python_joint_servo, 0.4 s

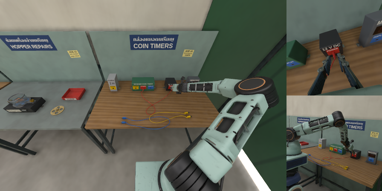R joints 56 65 52 98 -137 20 90, 725 -183 91, 76 -2 -65, -4 -100 -1, 27. Torso joints 416. Base. Camera 2 133 706, 71 -1 -70, -2 -100 0
arm.servo_j([0.982, 1.128, 0.906, 1.706, -2.385, 0.346, 1.563])
arm.gripper.move(0.027)
torso.move(0.416)
base.move(0.000, 0.000, 0.000)

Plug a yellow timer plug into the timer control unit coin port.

arm.servo_j([0.956, 0.832, 0.857, 1.940, -1.930, 0.554, 1.705])
